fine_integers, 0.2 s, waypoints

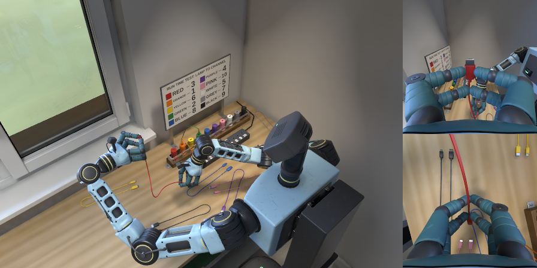R 454 130 120, 11 42 -90, 98 -22 2, 0, tips 18 -4 132, 19 7 132, -19 6 131, -19 -10 131. L 489 266 454, 7 -100 0, -100 -7 0, 10, tips 19 13 108, 19 -13 108, -19 -6 109, -19 6 108. Base. Camera -286 624 1294, 56 -44 -70, -64 -77 -2
45353,12981,12049,-22012,-17737,-5277,0,1812,-386,13173,1857,684,13223,-1857,629,13128,-1857,-983,13148,48913,26565,45422,12578,-11727,12629,1027,1857,1322,10799,1857,-1325,10810,-1857,-639,10867,-1857,638,10847,0,0,0

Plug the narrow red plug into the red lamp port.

48549,11541,14969,-24644,-14913,-7334,0,1814,824,12585,1857,-1214,12224,-1857,-1072,12278,-1857,766,12299,54996,29096,44325,14695,-10196,14608,0,1857,1195,10757,1857,-1085,10653,-1857,-253,10620,-1857,285,10618,5,14,2
